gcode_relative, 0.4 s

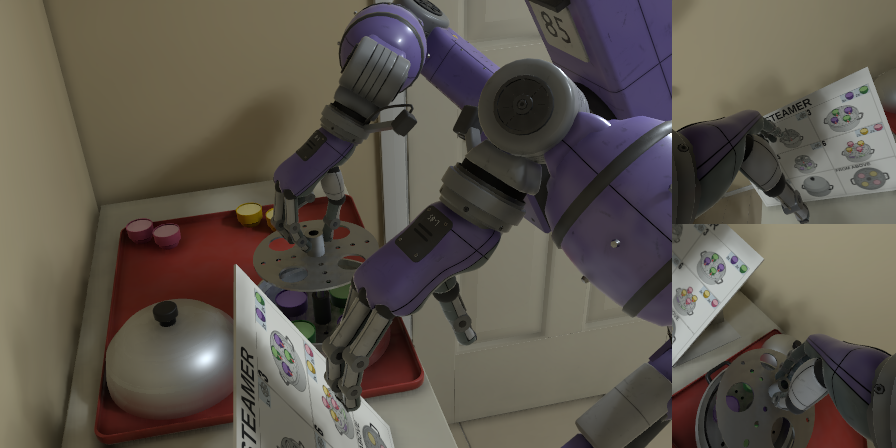R 461 -222 174, 0 0 -100, 100 0 0, 16, tips 15 30 124, 24 62 125, 6 62 125, -10 42 56. L 520 143 275, 0 0 -100, -100 0 0, 96, tips 15 12 123, 21 -106 124, 4 -106 125, -13 -107 122. Base. Camera 738 577 693, -31 -80 -51, -91 40 -7

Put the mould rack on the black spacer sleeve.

T1 G91 G1 X-1.1 Y-0.3 Z-6.5 A0.2 B-0.5 C-2.8 S1.6
